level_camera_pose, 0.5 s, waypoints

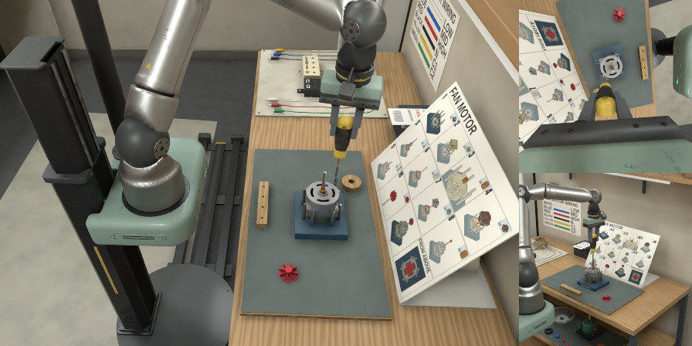R 162 544 686, -2 100 -1, -97 -2 23, 31. Base. Camera 802, -1 69 72, 100 2 0
R541636422498600499403498523031 B500500500

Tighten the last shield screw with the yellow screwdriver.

R540637422497600500437499577022
